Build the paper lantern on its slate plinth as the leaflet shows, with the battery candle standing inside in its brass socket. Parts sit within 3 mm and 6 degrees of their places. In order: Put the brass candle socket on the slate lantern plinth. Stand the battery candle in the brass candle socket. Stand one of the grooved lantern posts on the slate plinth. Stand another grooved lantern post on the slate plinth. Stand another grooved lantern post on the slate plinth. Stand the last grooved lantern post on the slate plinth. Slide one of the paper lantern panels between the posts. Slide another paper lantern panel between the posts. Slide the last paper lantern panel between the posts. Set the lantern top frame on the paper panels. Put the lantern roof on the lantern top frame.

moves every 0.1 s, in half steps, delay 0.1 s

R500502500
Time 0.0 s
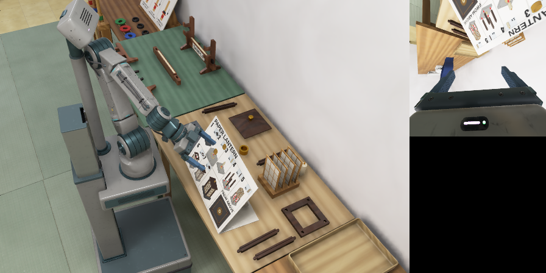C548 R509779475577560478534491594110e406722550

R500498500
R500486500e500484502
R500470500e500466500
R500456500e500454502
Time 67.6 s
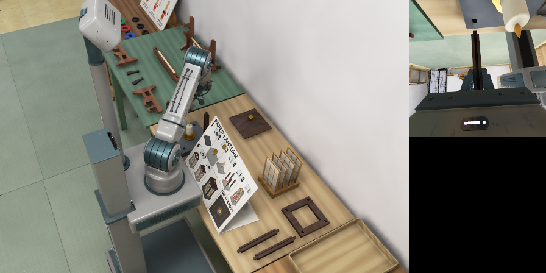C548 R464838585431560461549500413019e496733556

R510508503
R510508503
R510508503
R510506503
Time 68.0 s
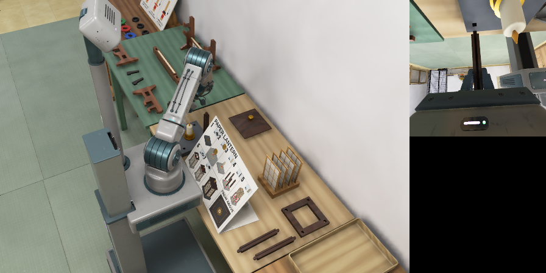C548 R465839586431560461549500413019e497734556

R510506503
R510508503
R508510503
R504510503
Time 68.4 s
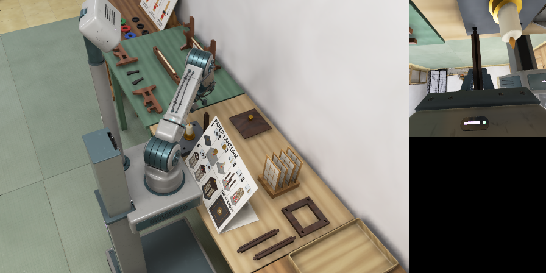C548 R467841587431560461549500413019e498736557

R502512500
R500512498
R500514500
R500512500
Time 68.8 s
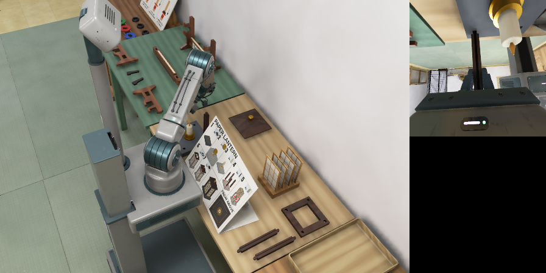C548 R468842587431560461549500413019e498737557

R500514500
R500514500
R500514500
R500512500
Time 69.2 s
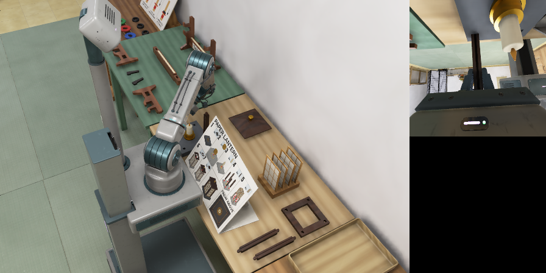C548 R468845587431560461549500413019e499739558

R500512500
R500514498
R500502500
hold
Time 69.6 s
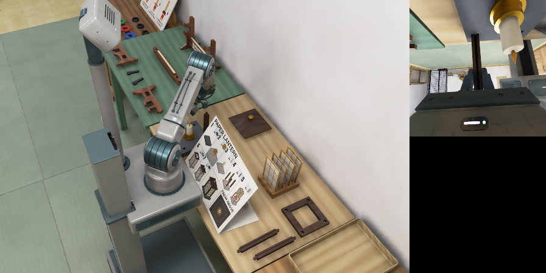C548 R468845587430560461549500413019e499740559

hold
hold
hold
hold
R500502498500500500519
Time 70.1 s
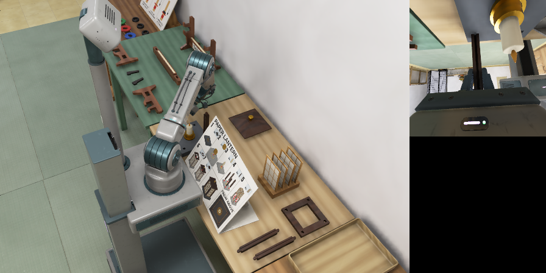C548 R468845587431560461549500413019e499740559

hold
hold
hold
R502496502
R513478508
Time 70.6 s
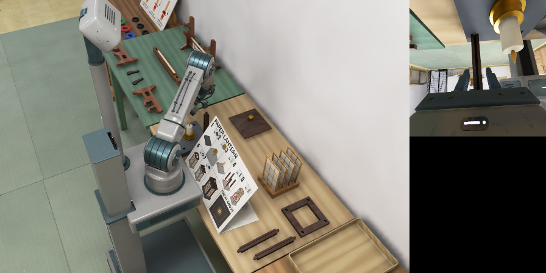C548 R468846587431561461549500413038e499740558

R526456514500500500508
R542440516498502500500
R553434513492506497500
R568436504483514490500
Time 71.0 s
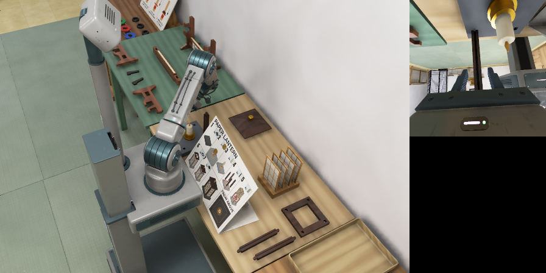C548 R473837589431560461549499413046e500736556

R578442493476520484500
R583446485474524484500
R585448484474524484500
R586450480472524484500
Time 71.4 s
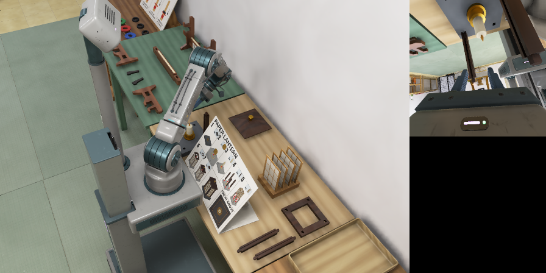C548 R488824589431561461536483408046e502730551

R584452476472524484500
R585456472472524484500
R585458468472524484500
R584462461472524482500
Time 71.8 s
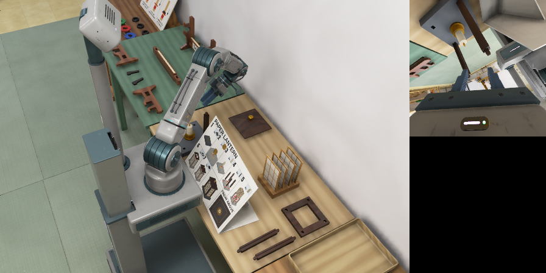C548 R506814584431562462516462409046e506727547

R583466455474524482500
R582472449474524484500
R581476445474524484500
R579480440472526484500
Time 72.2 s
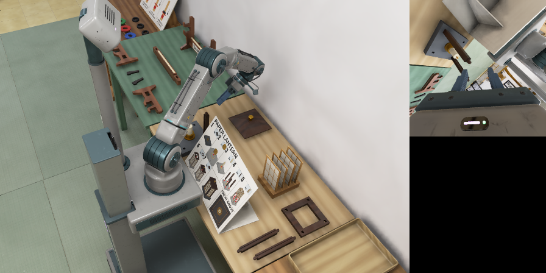C548 R523806575432563462495444417046e510725543

R576484436472526484500
R574488432474524484500
R573492429474524482500
R569496427474524482500
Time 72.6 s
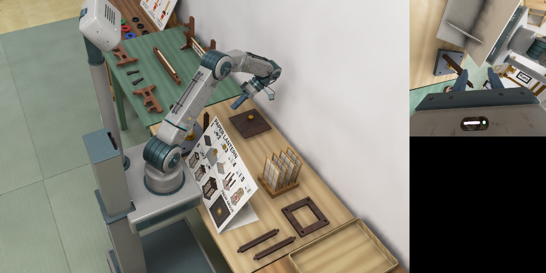C548 R539802562432563462473431432046e515725539

R567500425472526484500
R565502422472526484500
R565502422474526484500e524512487
R564502420474524482500
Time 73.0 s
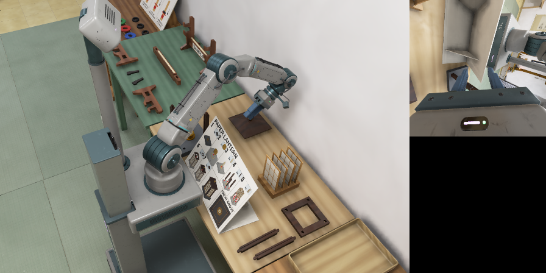C548 R553801546433564463454425454046e520726535

R564504420474524482500
R564508420474526484500
R562512420474526484500
R558518419474526484500
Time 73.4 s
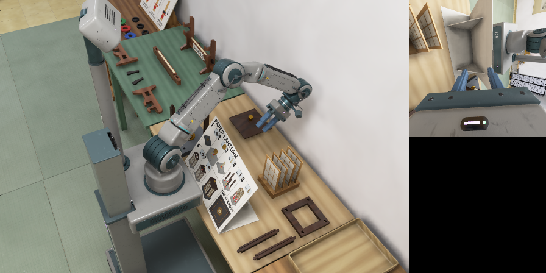C548 R566802530434565463438425478046e527729532

R552522416474526482500
R550528414474526482500
R546534416474526484500
R542544419474526484500
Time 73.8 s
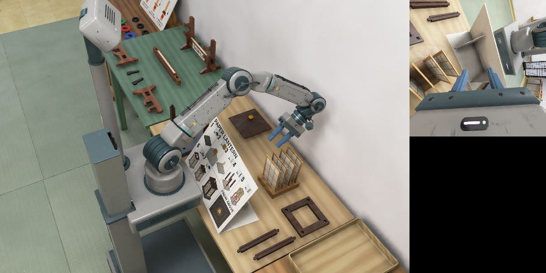C548 R578805513435566464428431504046e534735527

R536550418474526484500
R530554419474526484500
R523560420474526482500
R519566424474526482500
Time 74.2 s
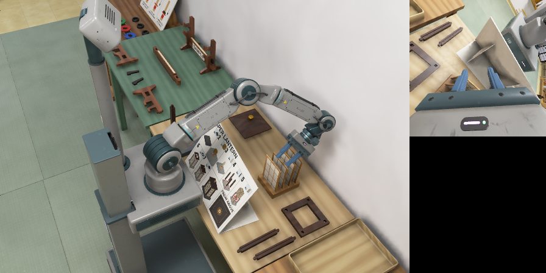C548 R585815496435567464424442531046e542744523

R513570425474526484500
R508574430476526484500
R504578432476526484500
R499580435474526482500
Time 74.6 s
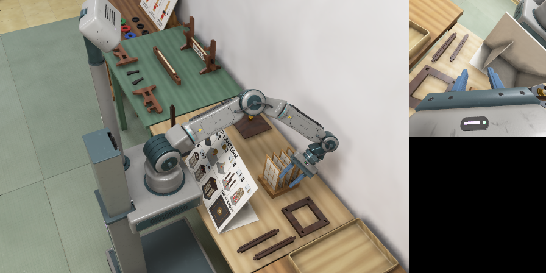C548 R588829480436567464427459554046e548753519

R497580435474526482500
R497580437476528484500
R497580437476528484500
R498580439476526484500
